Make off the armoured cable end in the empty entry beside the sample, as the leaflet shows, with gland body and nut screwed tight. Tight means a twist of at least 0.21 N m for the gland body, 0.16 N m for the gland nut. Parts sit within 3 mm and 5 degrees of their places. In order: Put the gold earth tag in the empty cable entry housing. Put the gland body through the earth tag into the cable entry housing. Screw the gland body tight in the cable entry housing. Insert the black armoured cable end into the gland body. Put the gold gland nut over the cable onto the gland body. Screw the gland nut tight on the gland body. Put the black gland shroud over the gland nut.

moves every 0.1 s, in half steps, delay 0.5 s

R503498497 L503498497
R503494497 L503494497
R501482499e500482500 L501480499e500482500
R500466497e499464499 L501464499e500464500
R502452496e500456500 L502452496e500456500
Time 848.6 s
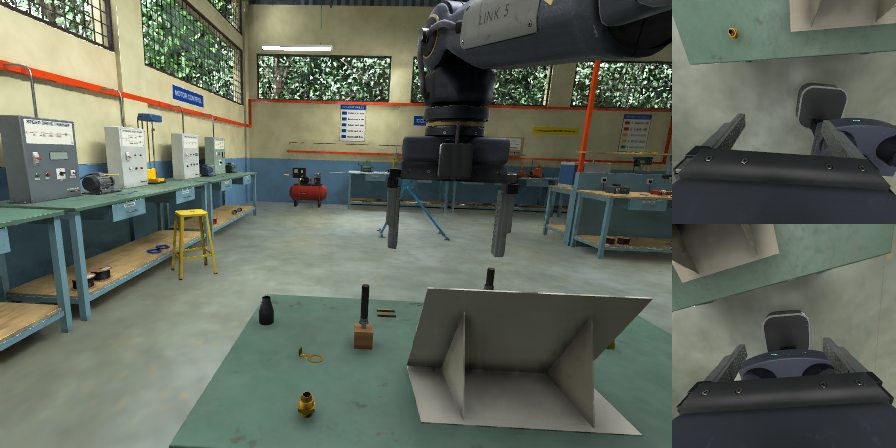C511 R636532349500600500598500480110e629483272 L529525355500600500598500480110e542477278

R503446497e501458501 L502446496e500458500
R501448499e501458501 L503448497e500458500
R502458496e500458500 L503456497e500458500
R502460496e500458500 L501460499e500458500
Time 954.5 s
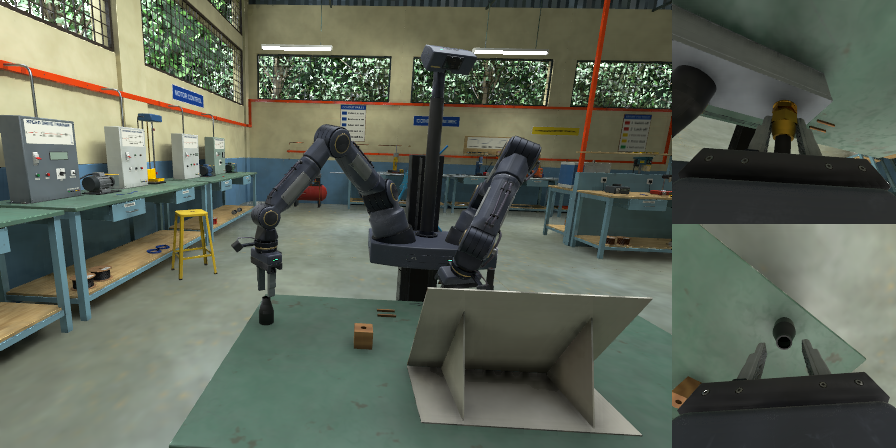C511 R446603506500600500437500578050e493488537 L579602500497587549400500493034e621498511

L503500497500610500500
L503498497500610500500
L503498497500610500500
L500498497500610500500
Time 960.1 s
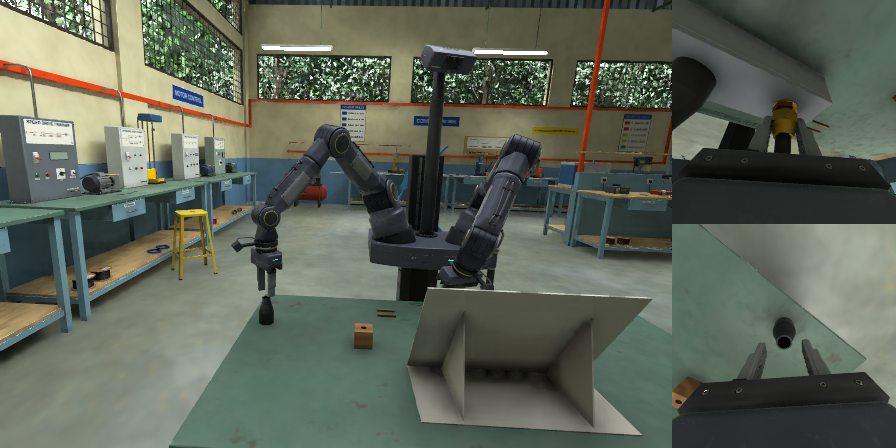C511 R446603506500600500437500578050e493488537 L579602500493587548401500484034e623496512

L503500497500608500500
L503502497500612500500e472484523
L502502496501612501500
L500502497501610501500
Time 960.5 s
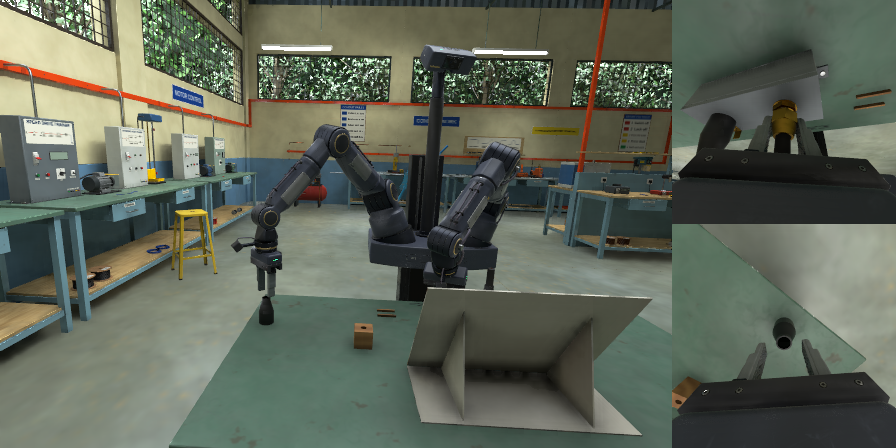C511 R446602506500600500437500578050e493488537 L580602500531587538422500563034e609500514

L500502497500610500500
L499502496500612500500
L497502497501612501500
L497502497501612501500
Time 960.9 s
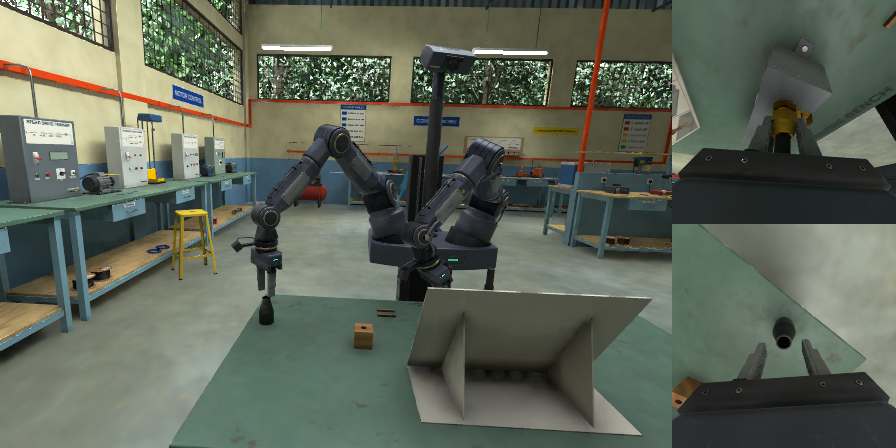C511 R446602506500600500437500578050e493488537 L580602499549587502494500600034e603496519

L496500498500610500500e533468510
L496500498501610499500
L497500500501610499500
L496502501501610499500
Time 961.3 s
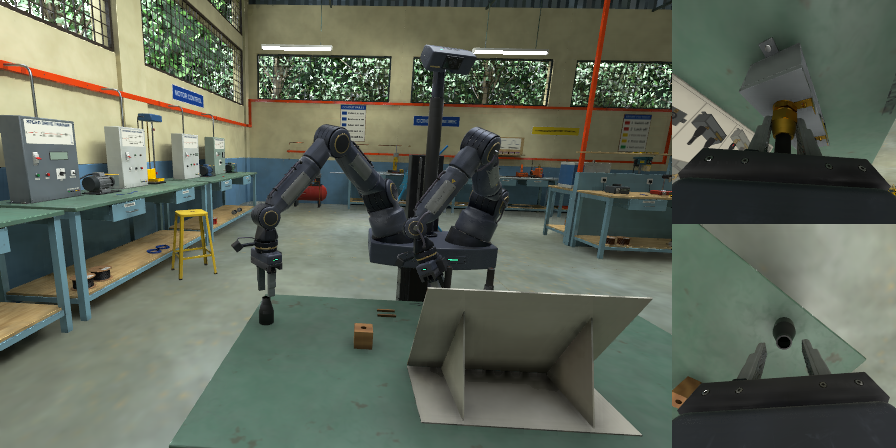C511 R446602506500600500437500578050e493488537 L580602498534587465570500571034e604487525

L497502503501602499500
L498502504501562499500
L500502503501522499500
hold
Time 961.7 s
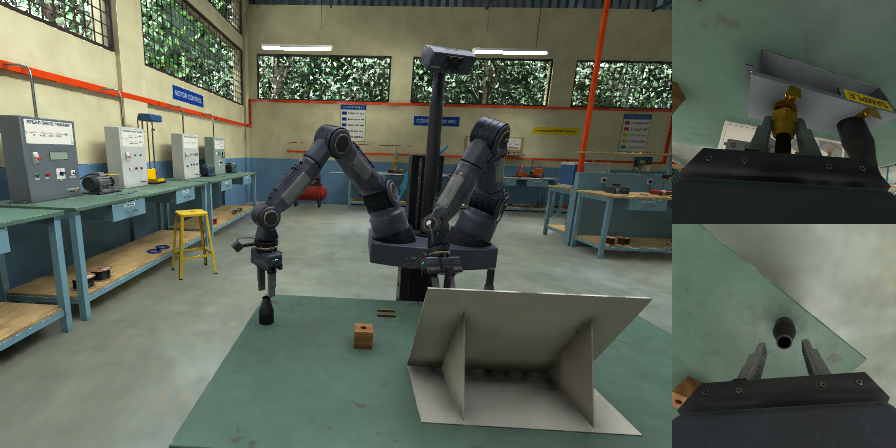C511 R446602506500600500437500578050e493489537 L579602498498587451600500495034e613480527

hold
L500500503500498500514
L500500503500498500512
hold
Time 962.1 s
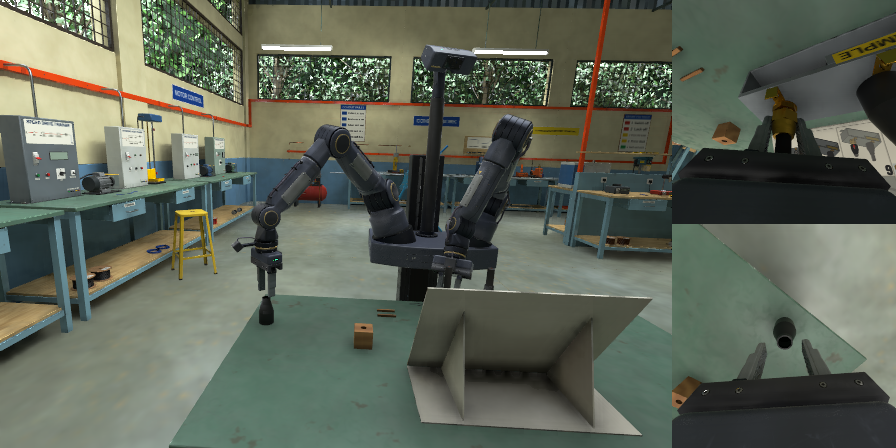C511 R446602506500600500437500578050e493489537 L579602498475587458585500448034e625479523

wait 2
L504500502
L504500502500492500500
L503498500500454500500
L503498497500412500500
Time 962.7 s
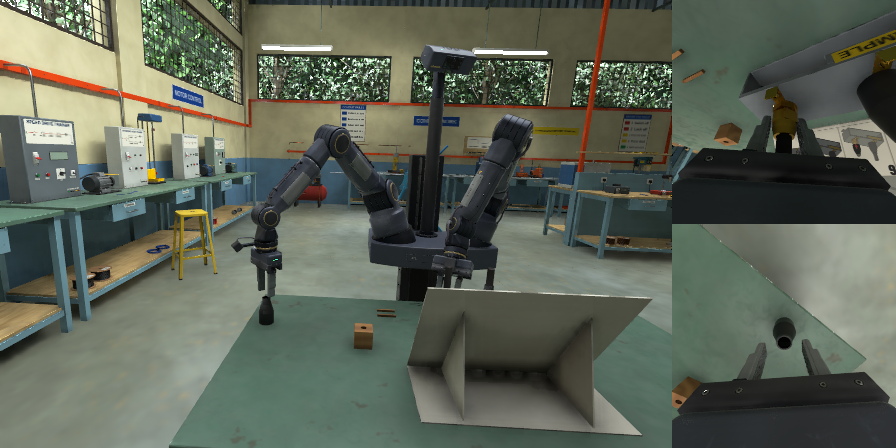C511 R446602506500600500437500578050e493488537 L578602498475587458585500448048e624479523

L504498499500390500500e418510525
L507498502500388500500
L507500505500388500500
L505500506500388500500
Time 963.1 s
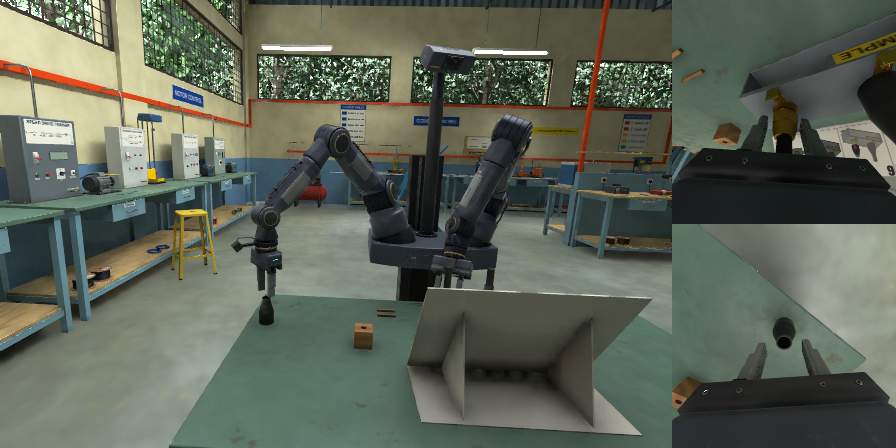C511 R446602506500600500437500578050e493488537 L579603498478588457589500454046e620479525

L505500506500388500500e473544479
L505500506500392500500e483546472
L505500506500390500500
L504498507500390500500
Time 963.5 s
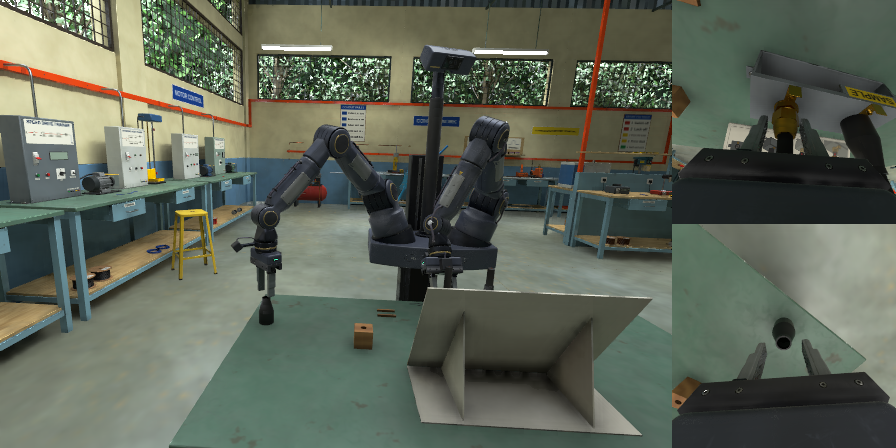C511 R446602506500600500437500578050e493488537 L579602497515588454595500531046e606483528

L503500506500388500500
L503500506500390500500
L503500506501392501500
L501498504501392501500
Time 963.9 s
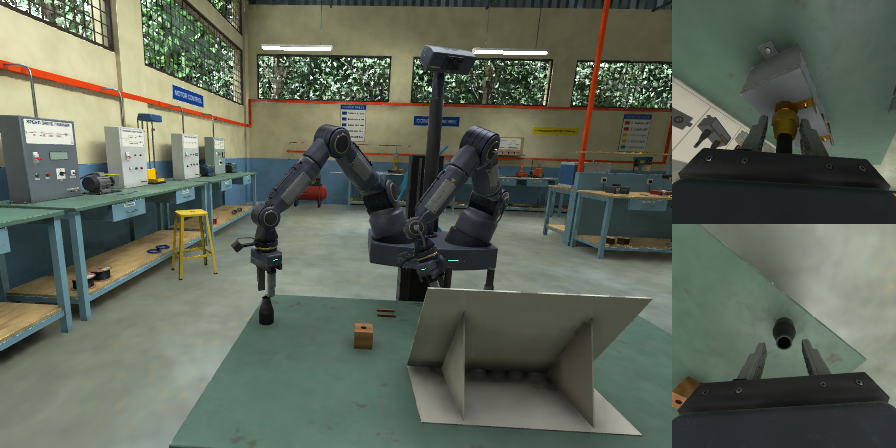C511 R446602506500600500437500578050e493488537 L580602498544588480540501592046e602491523

L500500506500390500500
L498500504500392500500
L498498504500390500500
L499498501499392501500
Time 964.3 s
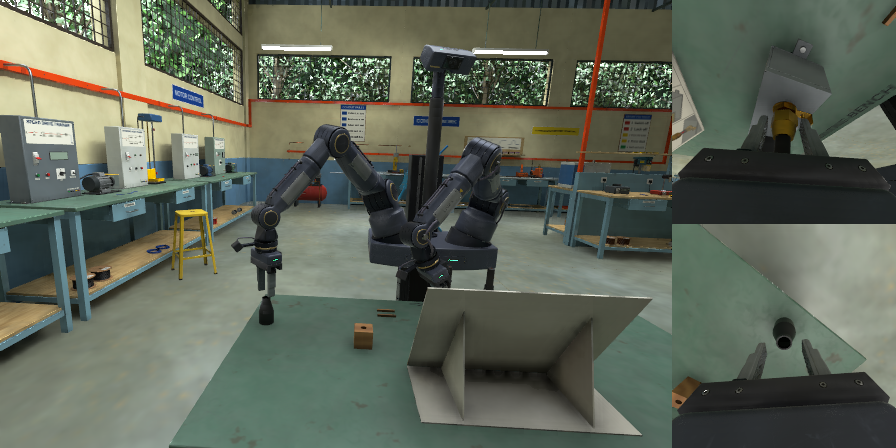C511 R446603506500600500437500578050e493488537 L580602499544587520458501591046e605499517

L499498501499388501500
L500498500500398500500
L503498500501436501500
L501498501
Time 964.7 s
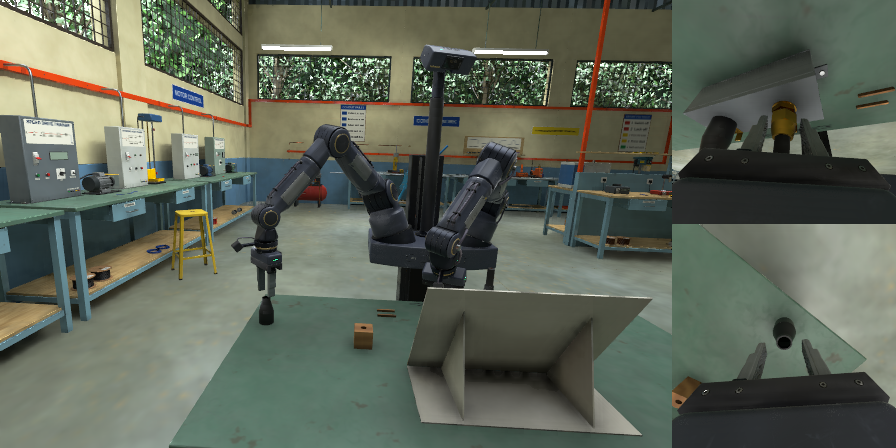C511 R446602506500600500437500578050e493488537 L579603500515587546405500530046e615499512

L500498503500498500500
hold
hold
L503500500499500501500
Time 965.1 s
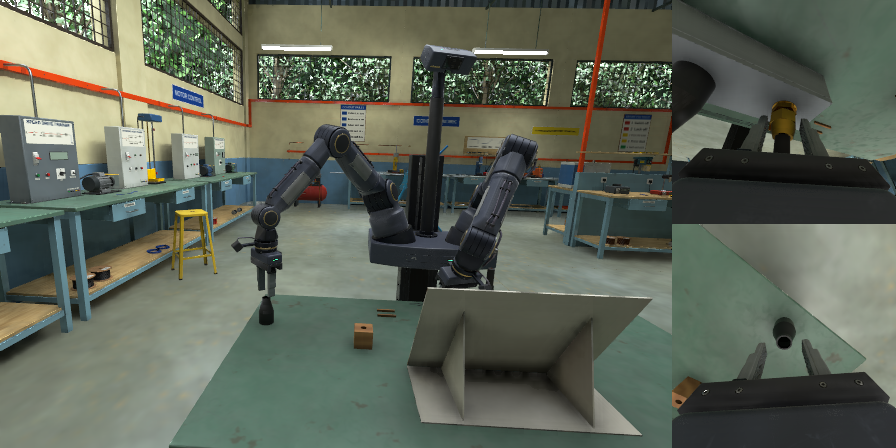C511 R446602506500600500437500578050e493488537 L579602499478588543411501454046e627492513

hold
hold
L501498504
L503500506500500500460
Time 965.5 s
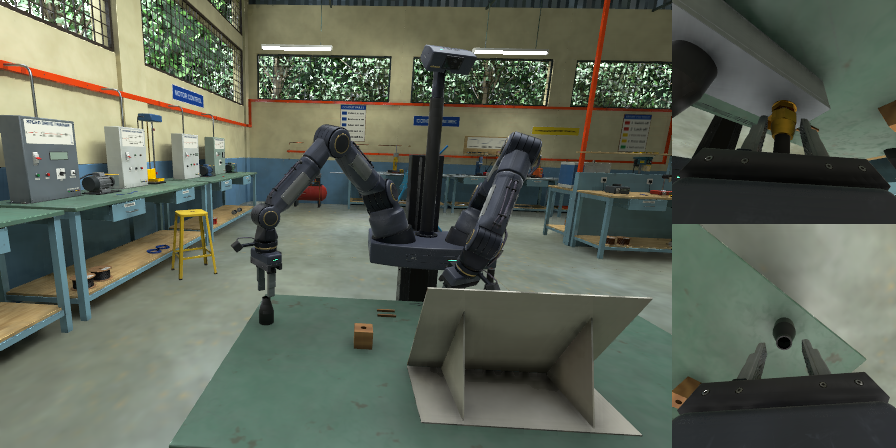C511 R446603506500600500437500578050e493488537 L579602500477587543413501451046e627492513

L503500503500500500460
L501498501500500500460
L501498501
L503498503500500500460
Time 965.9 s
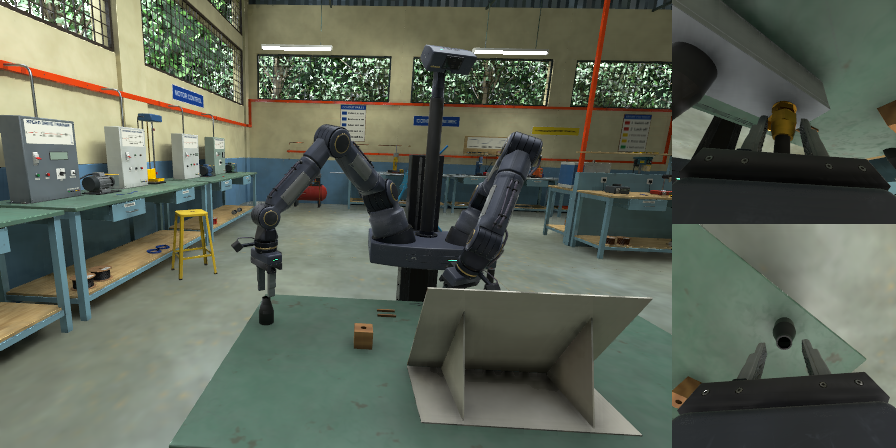C511 R446602506500600500437500578050e493488537 L579603499476588542413500451046e627492513

L501500501500500500490
L503500503500508500490
L503500503500546500490
L505500503500588500500
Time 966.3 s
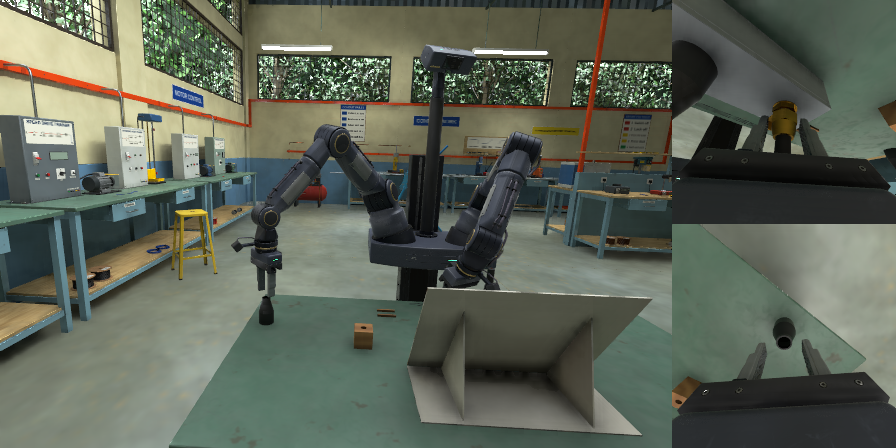C511 R446602506500600500437500578050e493488537 L579603500476587542413500451034e627492513

L505500503500610500500
L506500500500612500500
L506500500500612500500
L504500499500612500500
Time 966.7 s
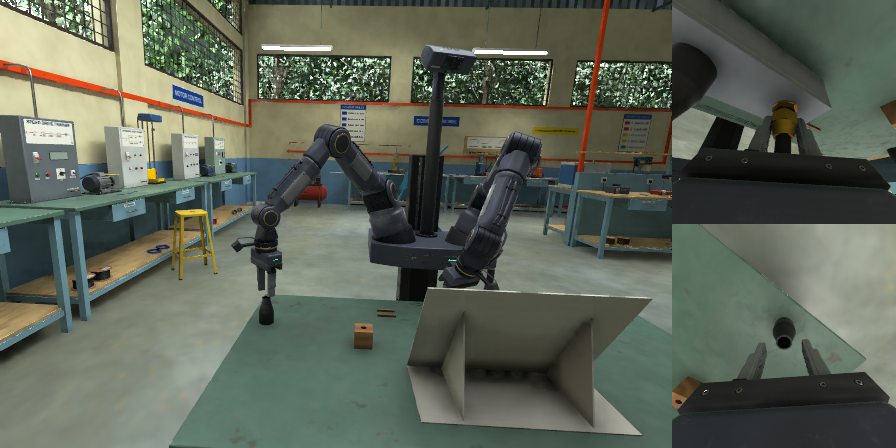C511 R446602506500600500437500578050e493488537 L579603500483587545407500464034e625494513

L504500499501610501500
L503500497501612501500e463492522
L503500497500612500500
L500500497501610501500
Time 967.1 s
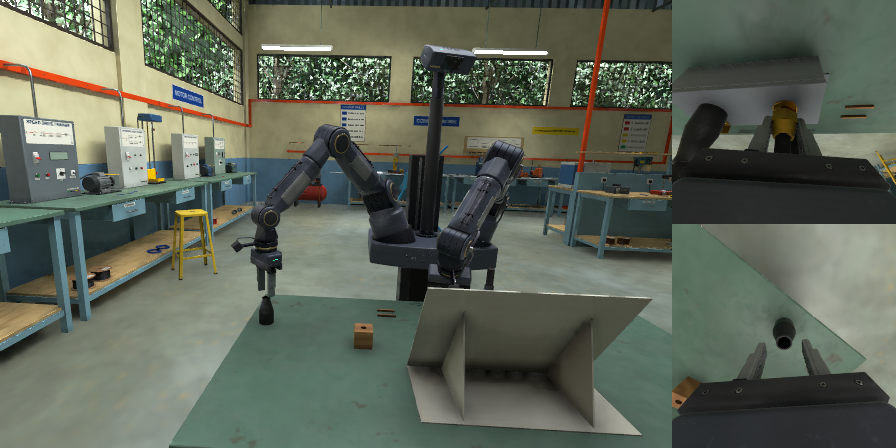C511 R446602506500600500437500578050e493488537 L580603500522587543410501545034e612500513

L500500497501610501500
L499500499500612500500
L499500499500612500500
L497500500501612501500e517462519
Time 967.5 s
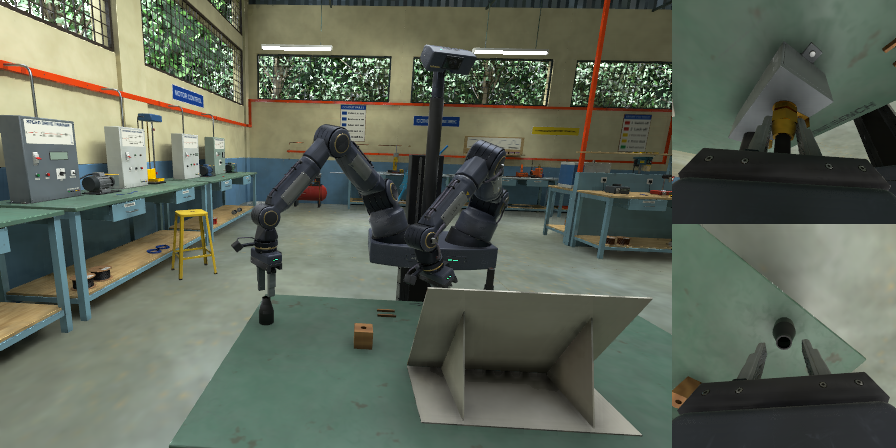C511 R446602506500600500437500578050e493488537 L580603499547587513473501596034e603497519

L497500500503612500500
L497500500501610499500
L496500501501610499500e541472506
L496500501501610499500
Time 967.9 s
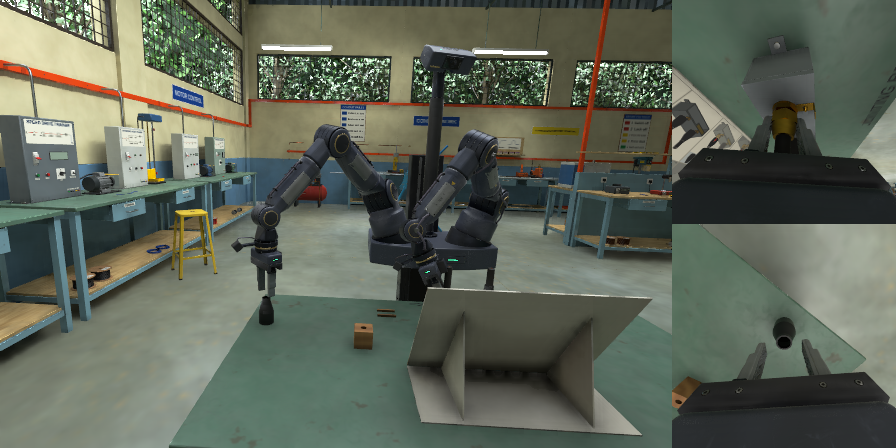C511 R446602506500600500437500578050e493488537 L580603498541587473553501585034e601489525

L496500504501610499500
L497500505501604499500
L500500506501562499500
L500500506501524499500
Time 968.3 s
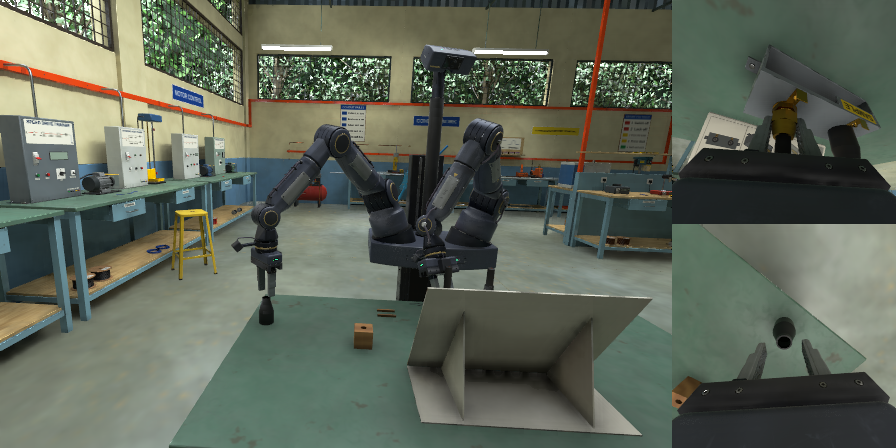C511 R446603506500600500437500578050e493489537 L579603498508587451599500516034e608481528

hold
L501500504
L501500504500500500514
L501500504500500500512
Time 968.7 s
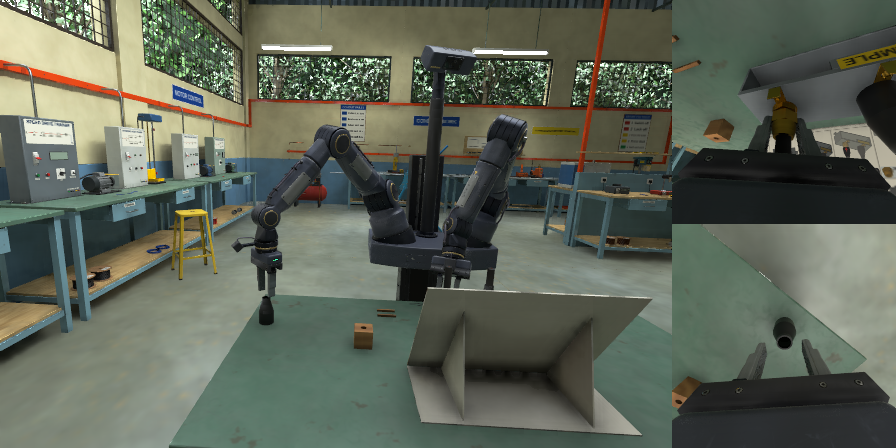C511 R446602505500600500437500578050e493489537 L579603498475587458586500450034e623479524

hold
hold
hold
hold
L503500500500490500500
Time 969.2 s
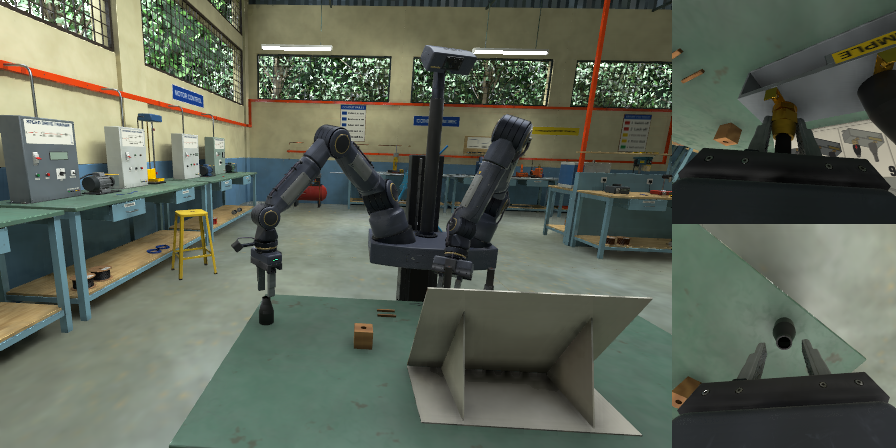C511 R446602506500600500437500578050e493489537 L579603498474587458585500448034e624479523

L503498500500452500500
L504498499500412500500
L504498499499392499500e412508531
L506498500499390499500
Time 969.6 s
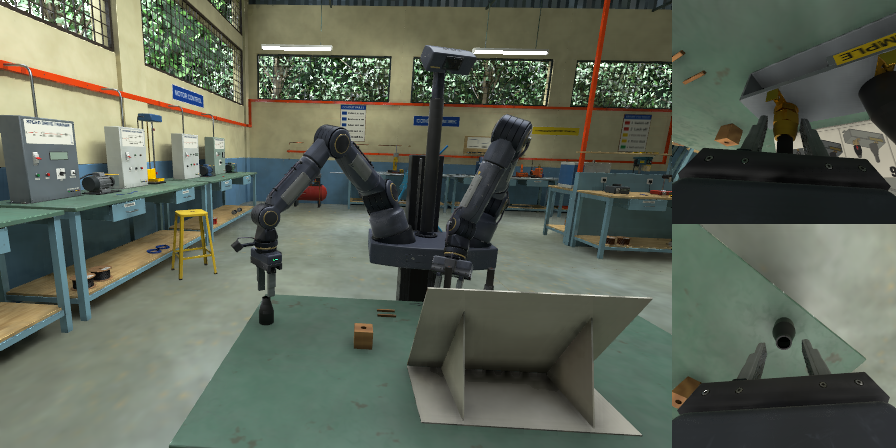C511 R446602506500600500437500578050e493489537 L578603498474587459585500448046e624480524

L507500505500388500500
L507500505500388500500
L505500506500388500500
L505500506500390500500
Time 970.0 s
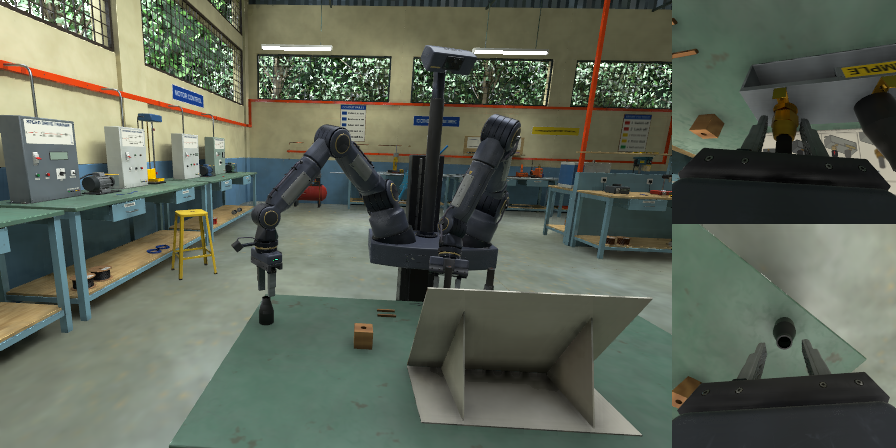C511 R446602506500600500437500578050e493489537 L579603498495587452599501490046e610480529

L504498507501388501500
L504498507501390501500
L503500506500390500500
L503500506500392500500e520538463
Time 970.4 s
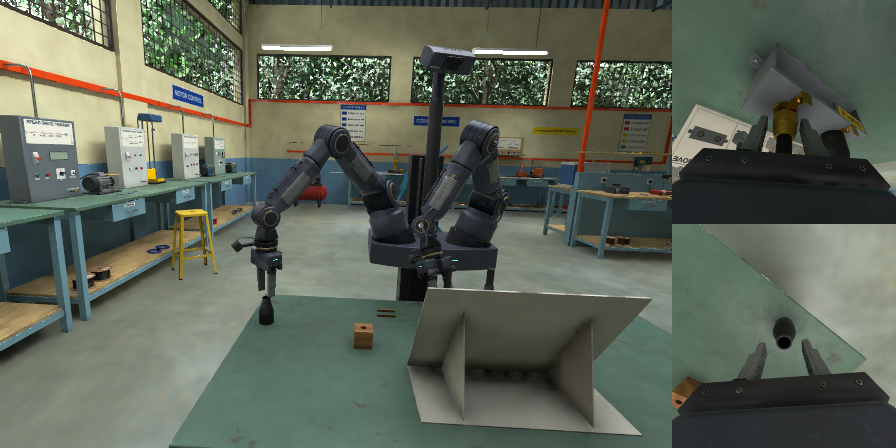C511 R446602506500600500437500578050e493488537 L580603498533587464574501567046e601487527

L503500506500390500500
L501500504501392501500
L500500506501392501500
L498498504500392500500
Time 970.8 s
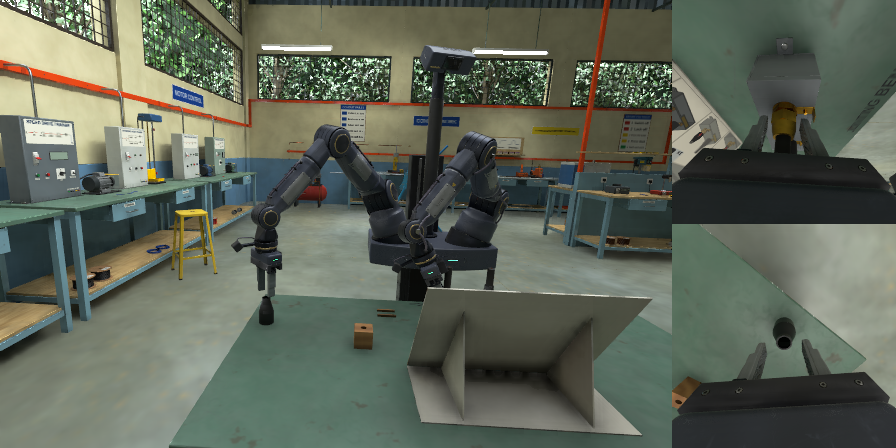C511 R446602506500600500437500578050e493488537 L580603499548588501498500600046e600495521

L500498503500390500500
L499498501499390501500
L499498501499388501500
L499498501500398500500
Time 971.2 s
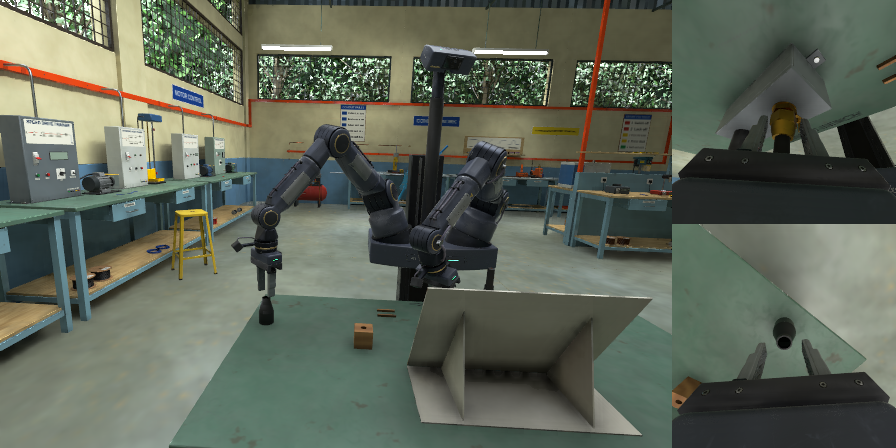C511 R446603506500600500437500578050e493488537 L580603500532587537425500566046e609500514

L501498501500436500500
L501498501500480500500
hold
hold
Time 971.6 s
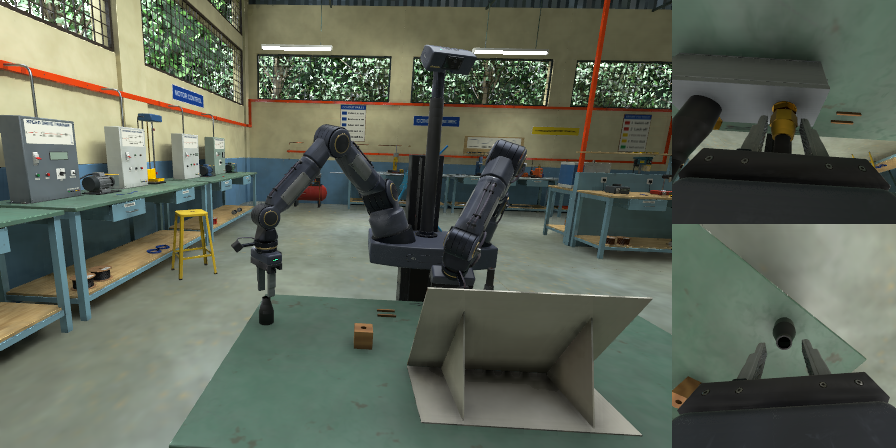C511 R446602506500600500437500578050e493488537 L579603500495588548401500489046e622495513

hold
L504500502
L504500502499500501460
L503500503499500501460
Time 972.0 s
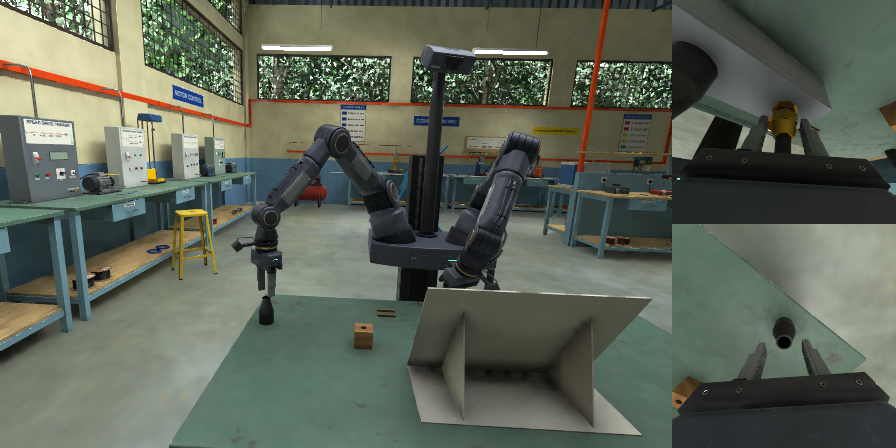C511 R446602506500600500437500578050e493488537 L579603500477588542413501451046e626492513

L503498503500500500460
L501498501500500500462
hold
hold
L503498503500508500500
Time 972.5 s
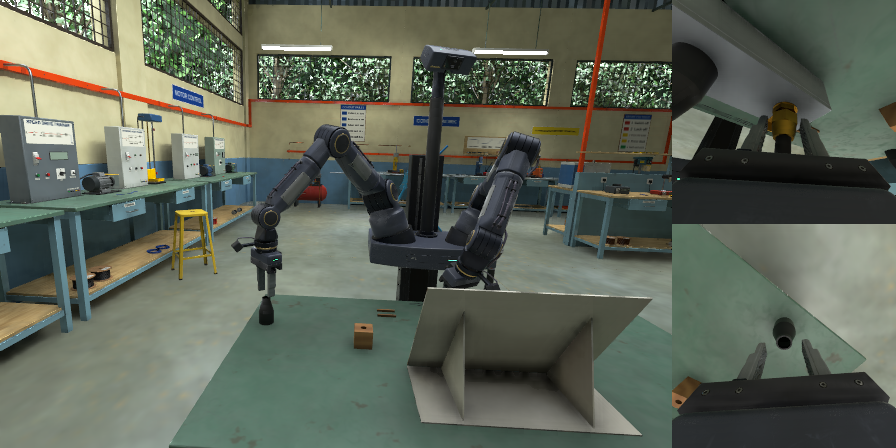C511 R446602506500600500437500578050e493488537 L579603500477588542413500451045e627492513

L505498503500546500500
L505500503500588500500
L505500503500608500500
L507500502500610500500
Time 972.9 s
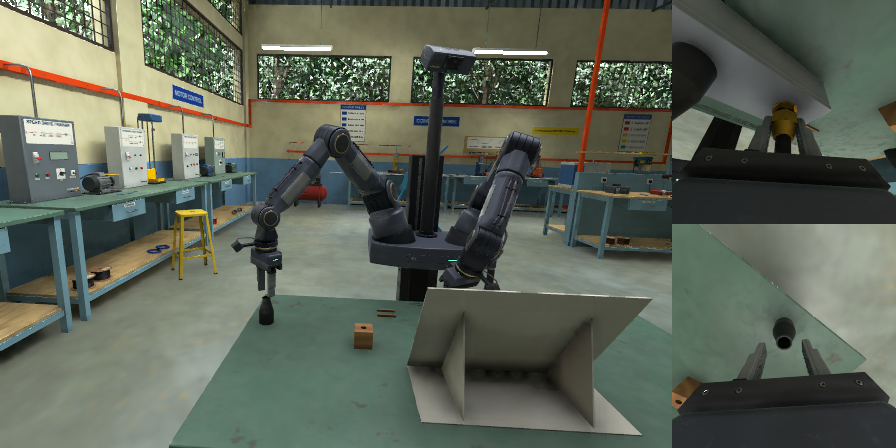C511 R446602506500600500437500578050e493488537 L579603500476588542413500451034e627492513

L507500502500612500500
L506500500500610500500
L506500500501612499500
L504500499500610500500
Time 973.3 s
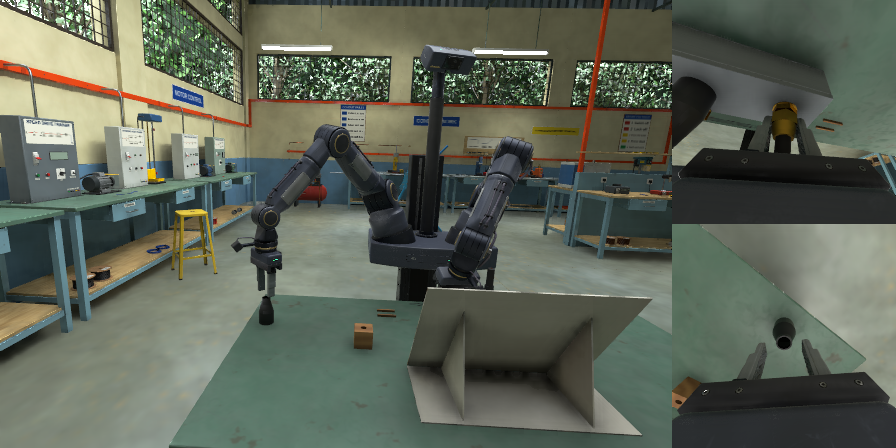C511 R446602506500600500437500578050e493488537 L579603500502588548400500503034e618497512

L504500499500608500500
L503500497500610500500
L503500497500610500500
L500500497500610500500
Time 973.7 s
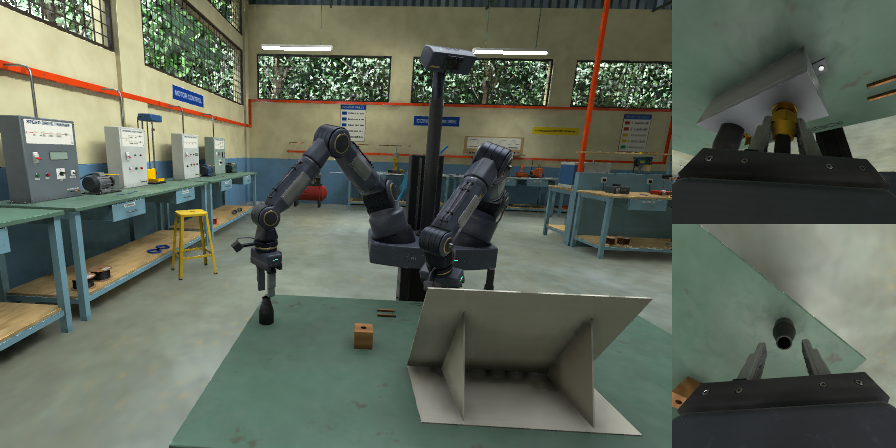C511 R446602506500600500437500578050e493488537 L580603499538588530437500578034e605499516

L500500497500610500500e507464523
L500500497500608500500
L499500499500610500500
L499500499499610499500
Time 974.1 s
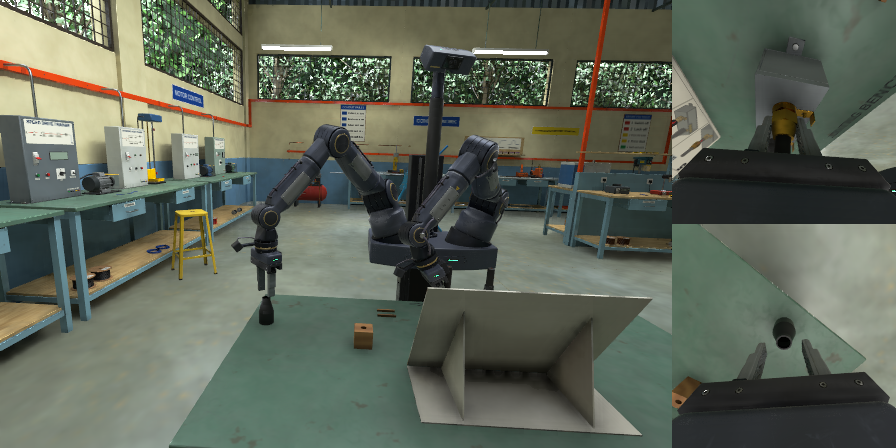C511 R446602506500600500437500578050e493488537 L580603499548588492515500599034e600493523

L499500499499604499500e534472505
L497500500501602499500
L499500501501606499500
L498500504500604497500
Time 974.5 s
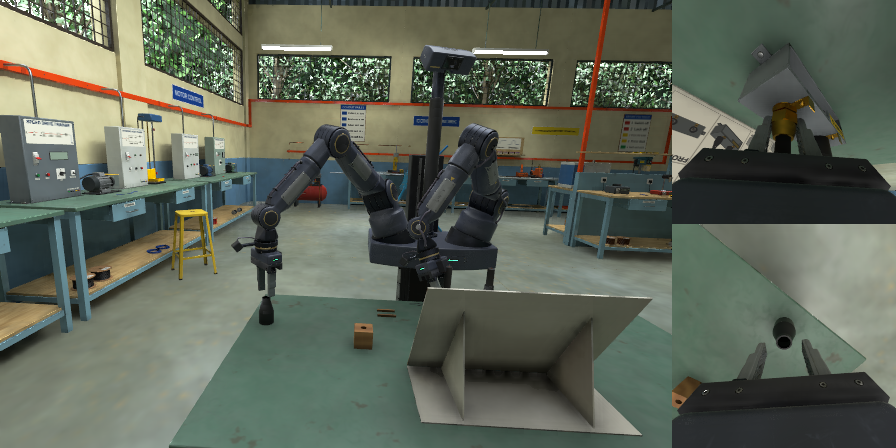C511 R446602506500600500437500578050e493489537 L580603498525587459584501554034e603484529

L501500504500570497500
L501500504500524497500
hold
hold
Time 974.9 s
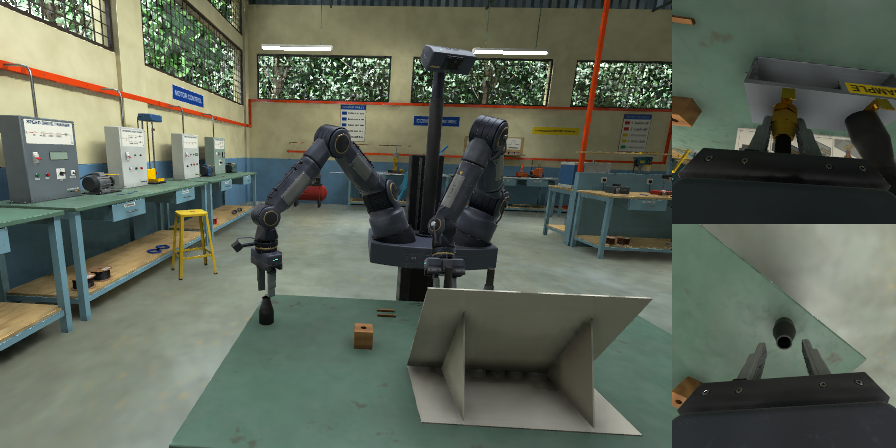C511 R446602506500600500437500578050e493489537 L579603498488587452597501478034e614479527

L503500503500500500514
L503500503500500500512
hold
hold
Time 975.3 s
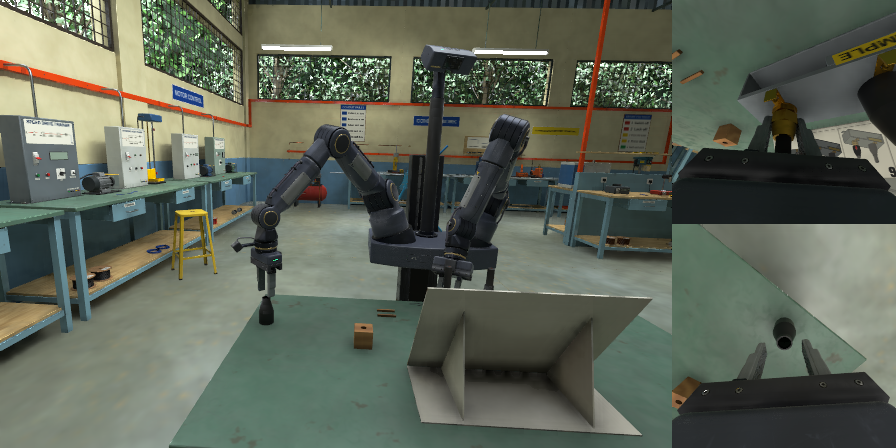C511 R446603506500600500437500578050e493488537 L579603498475587458586500448034e622479524

hold
hold
L501498499500496500500
L501498499500464500500
